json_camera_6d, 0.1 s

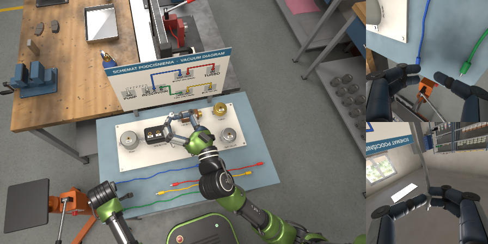R -42 -17 646, -78 -63 4, -57 68 -47, 3, tips 0 -9 125, 12 11 131, -12 12 130. L -300 315 964, -22 1 98, 28 96 5, 23, tips 0 20 129, 12 -19 131, -12 -19 131. Base. Camera 1075, 0 -41 -91
{"right": {"position": [-0.042, -0.017, 0.646], "rotation": [-0.268, 0.383, 0.884, -0.568, 0.678, -0.466], "gripper": 0.003, "thumb": [0.000, -0.009, 0.125], "index": [0.012, 0.011, 0.131], "middle": [-0.012, 0.012, 0.130]}, "left": {"position": [-0.300, 0.315, 0.964], "rotation": [0.936, -0.280, 0.214, 0.275, 0.960, 0.052], "gripper": 0.023, "thumb": [0.000, 0.020, 0.129], "index": [0.012, -0.019, 0.131], "middle": [-0.012, -0.019, 0.131]}, "base": [0.000, 0.000, 0.000]}

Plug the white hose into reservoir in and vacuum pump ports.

{"right": {"position": [-0.102, 0.030, 0.623], "rotation": [-0.263, 0.375, 0.889, -0.499, 0.735, -0.458], "gripper": 0.000, "thumb": [0.000, 0.009, 0.111], "index": [0.012, -0.008, 0.118], "middle": [-0.012, -0.007, 0.118]}, "left": {"position": [-0.300, 0.315, 0.963], "rotation": [0.936, -0.280, 0.214, 0.275, 0.960, 0.052], "gripper": 0.023, "thumb": [0.000, 0.021, 0.129], "index": [0.012, -0.020, 0.131], "middle": [-0.012, -0.020, 0.131]}, "base": [0.000, 0.000, 0.000]}
